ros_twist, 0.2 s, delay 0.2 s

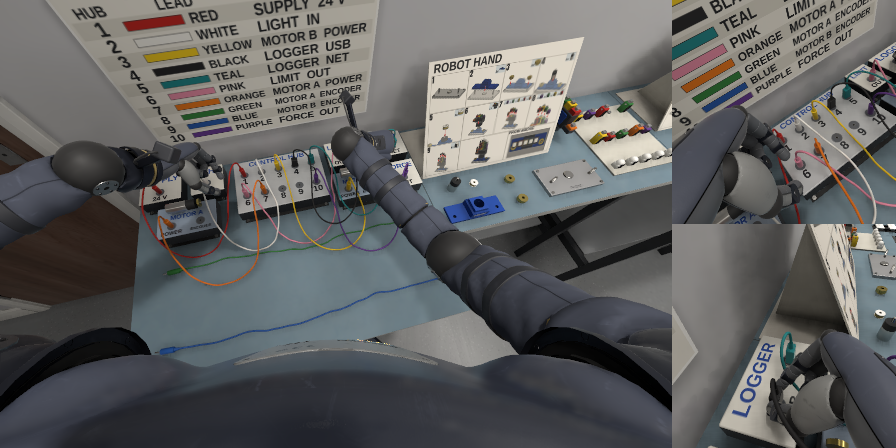R 671 -102 73, 57 12 -82, 20 -98 0, 5, tips 15 31 125, 16 58 126, 7 44 65, -10 42 57, -22 41 52. L 453 251 192, 0 -35 -94, -100 0 0, 13, tips 15 -27 124, 15 -67 126, 6 -43 74, -10 -40 66, -22 -39 59. Base. Head 0 63. Camera 113 0 667, 45 0 -89, 0 -100 0

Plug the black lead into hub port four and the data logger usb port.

right_twist: {linear: {x: 0.000, y: 0.000, z: 0.000}, angular: {x: 0.00, y: 0.00, z: 0.00}}
right_gripper: {position: 0.000}
right_thumb: {thumb_x: 0.001, thumb_y: 0.014, thumb_z: -0.009}
right_index: {index_x: 0.001, index_y: -0.017, index_z: -0.005}
right_middle: {middle_x: 0.000, middle_y: 0.005, middle_z: -0.006}
right_ring: {ring_x: 0.000, ring_y: 0.004, ring_z: -0.009}
right_little: {little_x: 0.000, little_y: 0.000, little_z: -0.009}
left_twist: {linear: {x: 0.000, y: 0.000, z: 0.000}, angular: {x: 0.00, y: 0.00, z: 0.00}}
left_gripper: {position: 0.013}
left_thumb: {thumb_x: 0.000, thumb_y: 0.000, thumb_z: 0.000}
left_index: {index_x: 0.000, index_y: 0.000, index_z: 0.000}
left_middle: {middle_x: 0.000, middle_y: 0.000, middle_z: 0.000}
left_ring: {ring_x: 0.000, ring_y: 0.000, ring_z: 0.000}
left_little: {little_x: 0.000, little_y: 0.000, little_z: 0.000}
cmd_vel: {linear: {x: 0.000, y: 0.000}, angular: {z: 0.00}}
head: {pan: 0.00, tilt: 0.00}
